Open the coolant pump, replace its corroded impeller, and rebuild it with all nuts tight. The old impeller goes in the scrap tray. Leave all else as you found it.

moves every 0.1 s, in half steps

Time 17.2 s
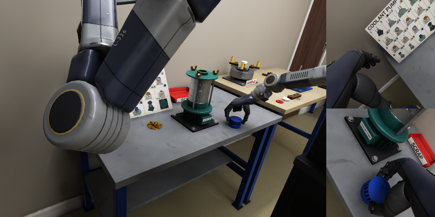C525 R594612474500600500410500543055t515512624i524581625m505581626r490543556l478542551e662528410 L456537401500600500541500409096t515512623i521394624m504394625r487393622l472396602e474536319

Rt500491499i500507500m500508500r500499502l500499501
Rt500491500i500509500m500509500r501497503l501497503
Rt500495500i500505500m501505500r500499505l500499504
Ri499500500m501500500r500499504l500499503
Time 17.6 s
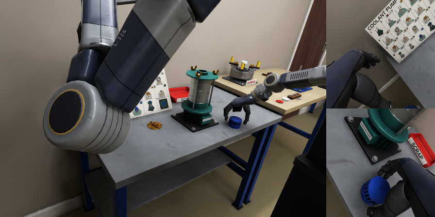C525 R594612474500600500410500543072t515503624i524590626m506590626r490541559l478540554e662528410 L456537401500600500541500409096t515512623i521394624m504394625r487393622l472396602e474536319

Rt500501500l500501504
R499476498t500501500r500500502l501499504
R499434498t500501500r500500502l501499504
R501428497r500500502
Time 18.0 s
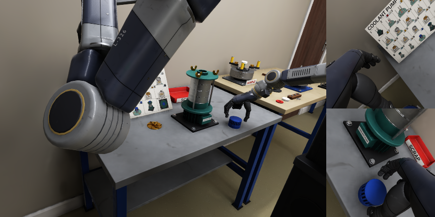C525 R594605474500600501410500543069t515504624i523589626m506589626r490541563l479539559e664526410 L456537401500600500541500409096t515512623i521394624m504394625r487393622l472396602e474536319

R501462497r500500502
Rr500500502
Rr500500502
hold
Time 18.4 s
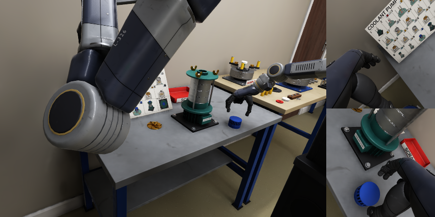C525 R594600474500600500410500543069t515505624i523589626m506589626r490540565l479539560e666524410 L456537401500600500541500409096t515512623i521394624m504394625r487393622l472396602e474536319

hold
Rt501501500
Rt517510501i501509498m500504500r500499501
Rt543531495i502525493m500516500r500498515l500499504
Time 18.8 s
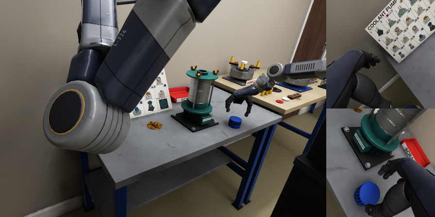C525 R594600474500600500410500543068t519507625i523591625m506590626r490540566l479539560e666524410 L456536401500600500541500409096t515512623i521394624m504394625r487393622l472396602e474536319

Rt553555479i502539484m499538496r497523547l496508529
Rt536570461i502537480m498553481r493575547l487542544
Rt495571454i501525483m498543477r493603510l479576523
Rt482546468r496577483l485572494
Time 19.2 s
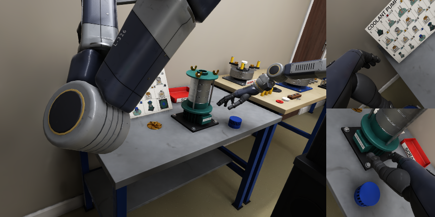C525 R594600474500600500410500543035t567593581i526637603m504648607r483628612l461598603e666524410 L456537401500600500541500409096t515512623i521394624m504394625r487393622l472396602e474536319

Rt488518487i500507494m500504496r500525487l495531489
Rt497501500i497493507m500492507r500501499l500508493
Rt499485510i491463524m499454521r501478514l501493505
Rt489472514i491430527m500411503r504429510l506465512
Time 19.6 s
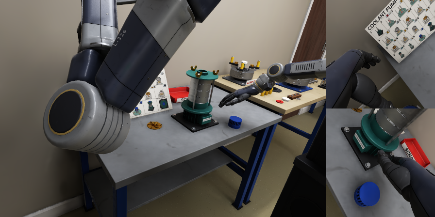C525 R594600474500600500410500543017t558598579i522627612m504634617r483632608l460614593e666524410 L456537401500600500541500409096t515512623i521394624m504394625r487393622l472396602e474536319

Rt478460508i495428514m502410464r506408474l515431494
Rt468459496i500447500m502448453r506433449l516435465
Rt477472493i501474496m502485468r502476456l504464461
Rt488485495r501497482l505493477
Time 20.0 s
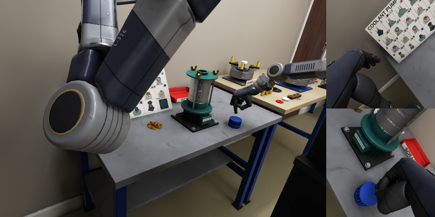C525 R594600474500600500410500543000t525549583i517553626m506544578r490540569l476538566e666524410 L456536401500600500541500409096t515512623i521394624m504394625r487393622l472396602e474536319

Rt494494498m500499495r500500495l503500491
R501492497t498498498
R501456497t498498499i500497499l501500497e515478503
R502416499502500504500e528462501
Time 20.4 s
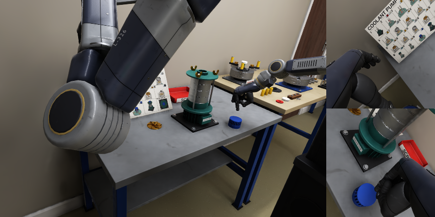C525 R594594474500600501410500543000t522545581i517548625m506544574r490540566l478538560e667522410 L456537401500600500541500409096t515512623i521394624m504394625r487393622l472396602e474536319

R502398499502500508500
R499398498501500511500
R496400497499500512500
R491400500501500511500e518468500
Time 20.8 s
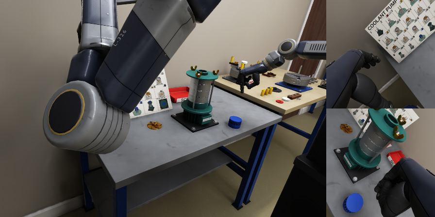C525 R593571474492600502410492543000t521544581i517548625m506544574r490540566l478538560e673514408 L456536401500600500541500409096t515512623i521394624m504394625r487393622l472396602e474536319

R482402505502500512500e514468509
R472404507502498512500e507474519
R459412512502500512500e498476535
R445424515501500511500e491482548
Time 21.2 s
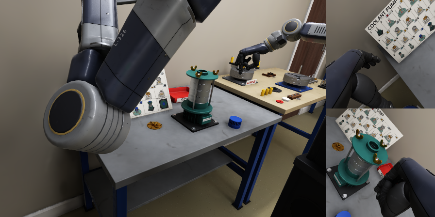C525 R585551477483599503411484543000t521544581i517548624m506544574r490540566l478538560e675508412 L456536401500600500541500409096t515512623i521394624m504394625r487393622l472396602e474536319

R429442519501500511500e478492558
R415462523502500512500e467500567
R408482527502500512500e458508567
R412494525502500512500e452512563
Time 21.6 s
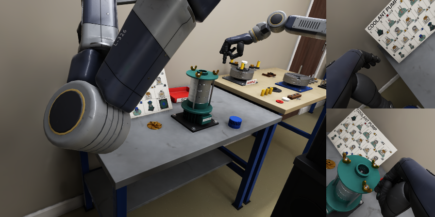C525 R566544482475597504413476542000t521544581i517548624m506544574r490540566l478538560e668507426 L456536401500600500541500409096t515512623i521394624m504394625r487393622l472396602e474536319

R435500518503500510500
R462500509
R485498501
hold
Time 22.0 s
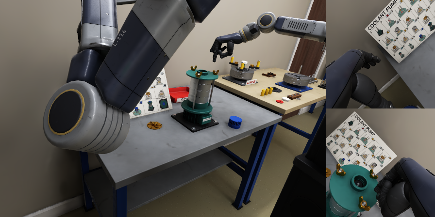C525 R558544484472596505413473542000t521544581i517548624m506544574r490540566l478538560e662508433 L456536401500600500541500409096t515512623i521394624m504394625r487393622l472396602e474536319

hold
R502500499
hold
hold
R501530497501502502500
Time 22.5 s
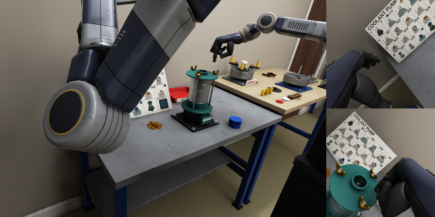C525 R558544485472596505414473542000t521544581i517548624m506544574r490540566l478538560e662509433 L456537401500600500541500409096t515512623i521394624m504394625r487393622l472396602e474536319

R501560497
R501558497
R501542497
R496522484e499506494
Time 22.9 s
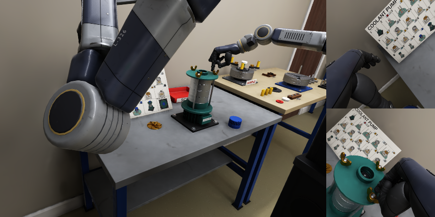C525 R558556484471596505414472543000t521544581i517548624m506544574r490540566l478538560e661516429 L456536401500600500541500409096t515512623i521394624m504394625r487393622l472396602e474536319

R492504471e504498495
R502498465500500500500
R518498466
R530498475
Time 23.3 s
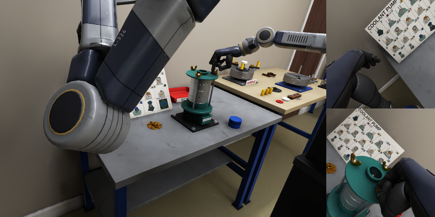C525 R559557478471596505414472543000t521544581i517551626m506544574r490540566l478538560e663516426 L456537401500600500541500409096t515512623i521394624m504394625r487393622l472396602e474536319

R537498490
R536500509
R531500525i501495498
R517498536i501495498
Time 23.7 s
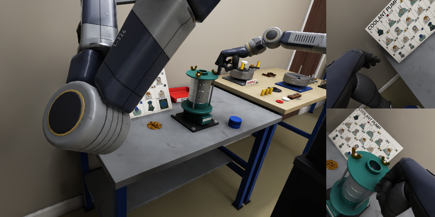C525 R565557479471596505414472543000t521544581i517548625m506544574r490540566l478538560e666516422 L456536401500600500541500409096t515512623i521394624m504394625r487393622l472396602e474536319

R500498540i501496498e488492529
R482498534i500498500e483492536
R469498523e479496533
R463498503e482498525
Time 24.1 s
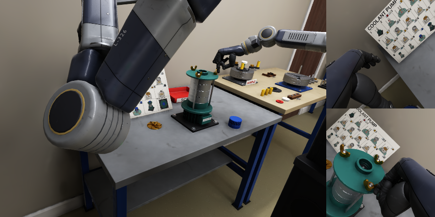C525 R563556486471596505414472543000t521544580i518541622m506544574r490540566l478538560e663514428 L456536401500600500541500409096t515512623i521394624m504394625r487393622l472396602e474536319

R465498484e487498518
R473498469i499504502e496500505
R484500456i499505502e506504490
R501498454i499504501e514504479
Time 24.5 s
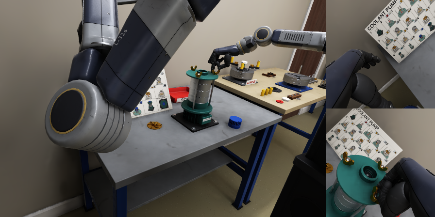C525 R558556482471596505414472543000t521544580i517547624m506544574r490540566l478538560e662514429 L456537402500600500541500409096t515512623i521394624m504394625r487393622l472396602e474536319

R517498460i499503501e519502472
R532498475e521498471
R538500491
R536500513
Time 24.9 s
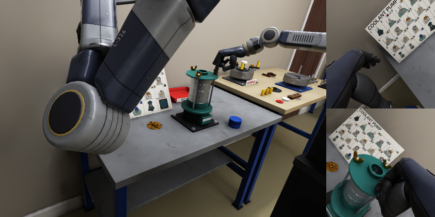C525 R563556477471596505414472543000t521544580i516553626m506544574r490540566l478538560e666514423 L456537401500600500541500409096t515512623i521394624m504394625r487393622l472396602e474536319

R530500527
R515498537i501496499
R499498541i501496499
R482498534
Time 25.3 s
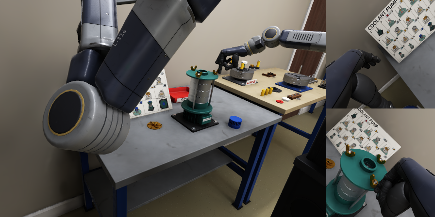C525 R566556484471596505414472543000t521544580i518545624m506544574r490540566l478538560e665514425 L456536401500600500541500409096t515512623i521394624m504394625r487393622l472396602e474536319

R470500520e479494533
R464498500i499503501e485492528
R464498483
R473498469i499505502
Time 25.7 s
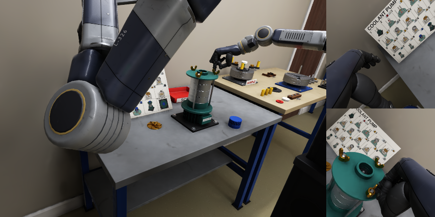C525 R559556485471596505414472543000t521544580i518545624m506544574r490540566l478538560e662513431 L456537401500600500541500409096t515512623i521394624m504394625r487393622l472396602e474536319

R485498458i499505501
R505498457i499503501
R521498462
R533498476
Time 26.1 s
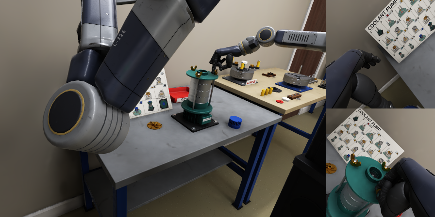C525 R559556478471596505414472543000t521544580i516552626m506544574r490540566l478538560e664514426 L456537401500600500541500409096t515512623i521394624m504394625r487393622l472396602e474536319

R537500494e519492477
R536500513e512490489
R528500528
R514498540i500496499
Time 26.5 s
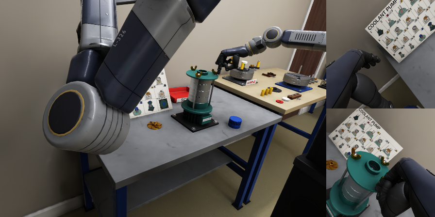C525 R565556479471596505414472543000t521544580i517551625m506544574r490540566l478538560e667513423 L456537401500600500541500409096t515512623i521394624m504394625r487393622l472396602e474536319

R499498541i500496499
R481498532
R467498519
R464498500i499502501
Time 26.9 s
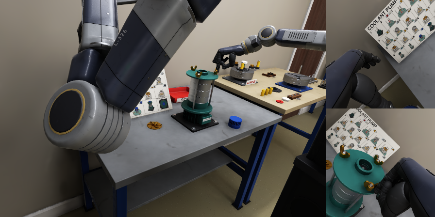C525 R562556486471596505414472543000t521544580i518544623m506544574r490540566l478538560e663513429 L456536401500600500541500409096t515512623i521394624m504394625r487393622l472396602e474536319

R465498484e489494519
R474498466i499503501e499492507
R487496457i499504501
R505498457i499503501
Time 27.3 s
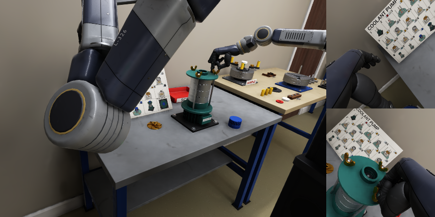C525 R557556482471596505414472543000t521544580i517549625m506544574r490540566l478538560e663512430 L456537401500600500541500409096t515512623i521394624m504394625r487393622l472396602e474536319

R522498464
R534498478
R538500496i500497499
R534500514i500496499
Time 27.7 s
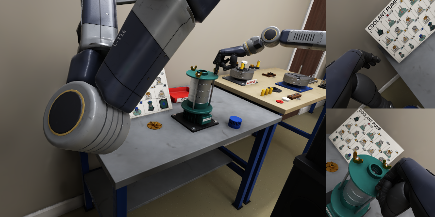C525 R563556477471596505414472543000t521544580i516553626m506544574r490540566l478538560e667512424 L456537401500600500541500409096t515512623i521394624m504394625r487393622l472396602e474536319

R526500529i501495498
R511498539i501495498
R496498540i500496499e485494528
R480500531i499502501e482492534
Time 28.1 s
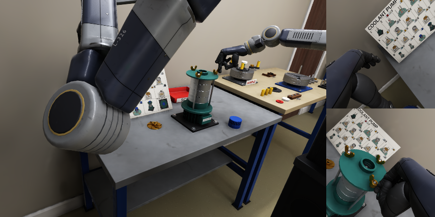C525 R565556484471596505414472543000t521544580i518544623m506544574r490540566l478538560e666512426 L456536401500600500541500409096t515512623i521394624m504394625r487393622l472396602e474536319

R469500518i499502501
R464498500i499504501
R466498482i499505501
R475498465i499506502
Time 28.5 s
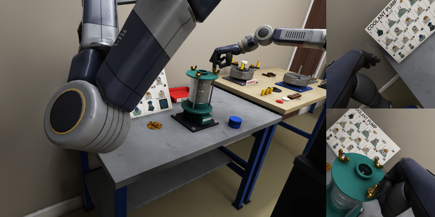C525 R559556485471596505414472543000t521544580i518545623m506544574r490540566l478538560e662511431 L456537401500600500541500409096t515512623i521394624m504394625r487393622l472396602e474536319

R488498455i499506502
R505498457i499506502
R523498466i500498499e522496473
R534498483i501494498e523492475
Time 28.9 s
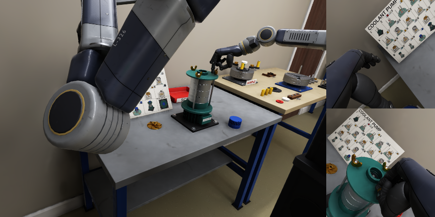C525 R560556478471596505414472543000t521544580i517552625m506544574r490540566l478538560e665511427 L456536401500600500541500409096t515512623i521394624m504394625r487393622l472396602e474536319

R538498499i501496499e518494477
R529500517e507498492
R516500528e498498505
R507498519
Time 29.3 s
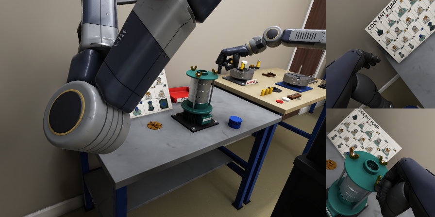C525 R566556480471596505414472543000t521544580i517548624m506544574r490540566l478538560e667510425 L456537401500600500541500409096t515512623i521394624m504394625r487393622l472396602e474536319

R503498505
hold
Ri499503501
Ri499500500
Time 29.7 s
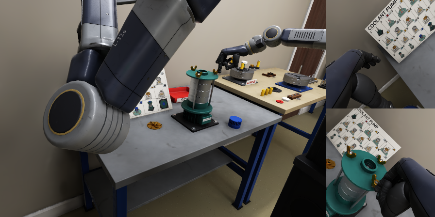C525 R566555481471596505414472543000t521544580i517548624m506544574r490540566l478538560e667510425 L456537401500600500541500409096t515512623i521394624m504394625r487393622l472396602e474536319

Ri500499500
R499496498i500498499
R501482497i500499500
R499464498
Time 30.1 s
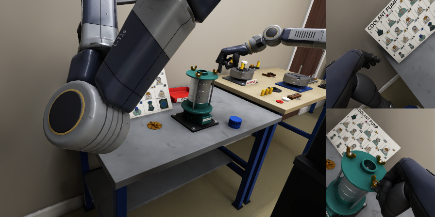C525 R566554481471596505414472543000t521544580i517548624m506544574r490540566l478538560e668510425 L456537401500600500541500409096t515512623i521394624m504394625r487393622l472396602e474536319

R481460507
R457468518
R434484529e455484566
R416494539e437486575
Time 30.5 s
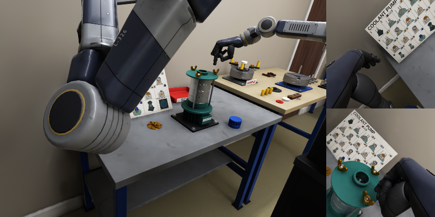C525 R557548485471596505414472543000t521544580i517548625m506544574r490540566l478538560e662506435 L456536401500600500541500409096t515512623i521394624m504394625r487393622l472396602e474536319

R407498543e426492574
R409500542e421494565
R429516532e433502546
R452532520
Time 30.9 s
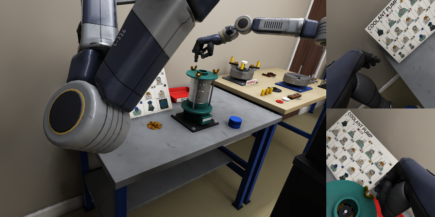C525 R538549494472596504414472543000t521544580i517548625m506544574r490540566l478538560e646504449 L456537401500600500541500409096t515512623i521394624m504394625r487393622l472396602e474536319

R476540510
R495538503
R502524499
hold
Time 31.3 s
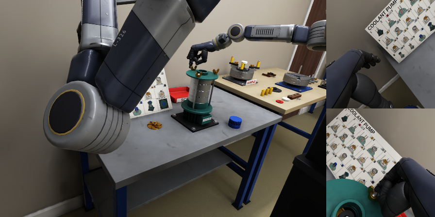C525 R535557496471596505414472543000t521544580i517548625m506544574r490540566l478538560e642509449 L456536401500600500541500409096t515512623i521394624m504394625r487393622l472396602e474536319

hold
hold
R494498483
R491498469
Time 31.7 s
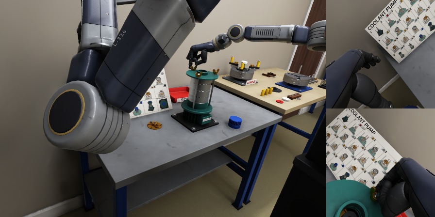C525 R534557494471596505414472543000t521544580i517548625m506544574r490540566l478538560e642509449 L456537401500600500541500409096t515512623i521394624m504394625r487393622l472396602e474536319

R501498463
R518498466e523498488
R530500475
R537500490i501496499
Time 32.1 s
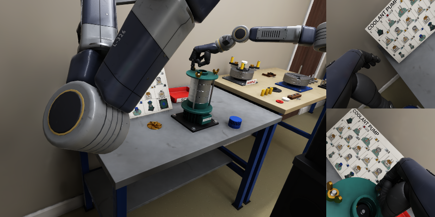C525 R538557489471596505414472543000t521544580i517552626m506544574r490540566l478538560e647509446 L456537401500600500541500409096t515512623i521394624m504394625r487393622l472396602e474536319

R538498508
R532498524i501495498
R518498536i500494498
R502498539
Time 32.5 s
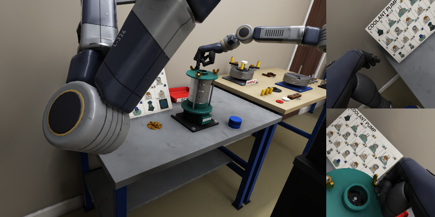C525 R543556492471596505414472543000t521544580i518545624m506544574r490540566l478538560e649509445 L456536401500600500541500409096t515512623i521394624m504394625r487393622l472396602e474536319

R484498535i500497499e473494521
R469498523i500502501e467492524
R464498505i500502501e470494520
R464498487i499505502e478496514
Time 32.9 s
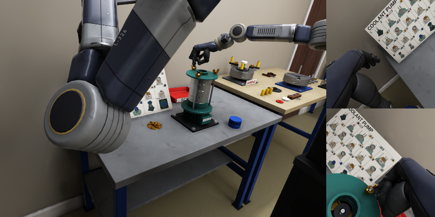C525 R537556497471596505414472543000t521544580i518543623m506544574r490540566l478538560e644508449 L456537401500600500541500409096t515512623i521394624m504394625r487393622l472396602e474536319

R472498472i499503501e488496508
R483498459i499504501e501496502
R502498456i499504501e514500493
R517498460i499500500e524502485
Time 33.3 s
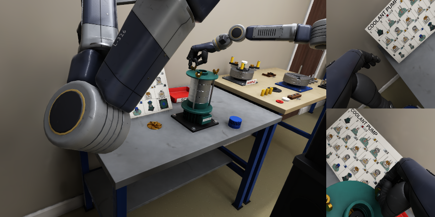C525 R535556491471596505414472543000t521544580i517552625m506544574r490540566l478538560e644507449 L456537401500600500541500409096t515512623i521394624m504394625r487393622l472396602e474536319

R531498473i500499500
R538498491i500498500
R537500510i500497499
R531500525i500495499
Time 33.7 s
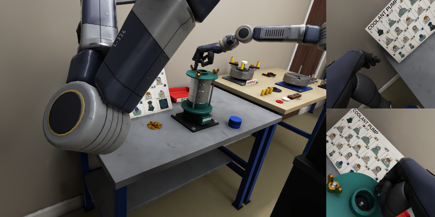C525 R541556490471596505414472543000t521544580i517551625m506544574r490540566l478538560e649507445 L456537401500600500541500409096t515512623i521394624m504394625r487393622l472396602e474536319

R517500536i501495498
R500500540i500496499
R482498534i500497499e473496521
R471498522e467492524
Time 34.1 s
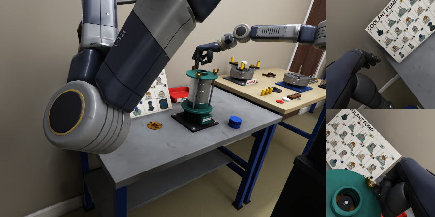C525 R540556497471596505414472543000t521544580i518542622m506544574r490540566l478538560e647507447 L456536401500600500541500409096t515512623i521394624m504394625r487393622l472396602e474536319

R463498503i499502501e472492519
R464498487i499504501e479492515
R473498469i499504502
R485496458i499503501
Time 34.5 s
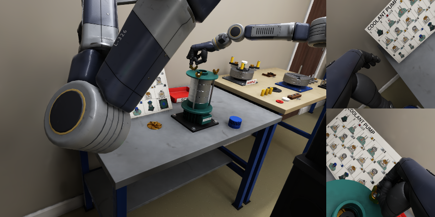C525 R534556494471596505414472543000t521544580i517546624m506544574r490540566l478538560e643506450 L456537401500600500541500409096t515512623i521394624m504394625r487393622l472396602e474536319

R504498455i499503501
R520498460i499502501
R532500475
R538500491i500497499
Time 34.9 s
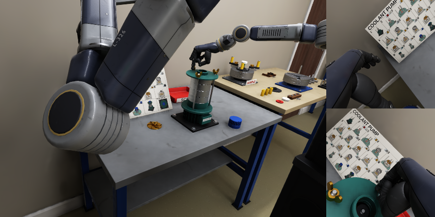C525 R538556488471596505414472543000t521544580i517551626m506544574r490540566l478538560e647506447 L456537401500600500541500409096t515512623i521394624m504394625r487393622l472396602e474536319

R538500512
R530500527i500496499e508492498
R515498537
R498498539
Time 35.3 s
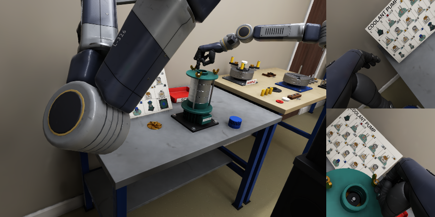C525 R543556494471596505414472543000t521544580i518545624m506544574r490540566l478538560e650505446 L456536401500600500541500409096t515512623i521394624m504394625r487393622l472396602e474536319

R481498532
R467498519
R462498501i499503501
R465498484i499505502e479490515
